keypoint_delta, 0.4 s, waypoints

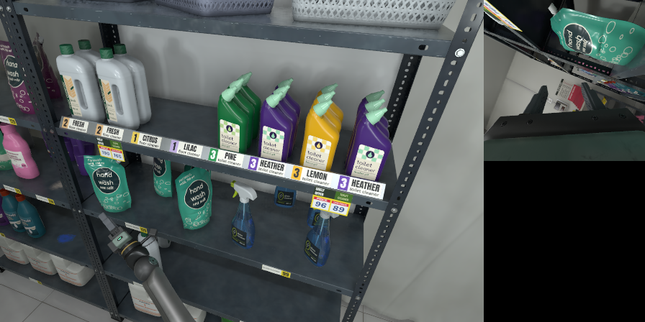R -440 740 750, -72 -36 59, -3 86 50, 62. Base. Camera 1240, 2 54 84, 100 -3 0

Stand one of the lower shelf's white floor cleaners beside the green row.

R520604548480591550553585528 B500500500
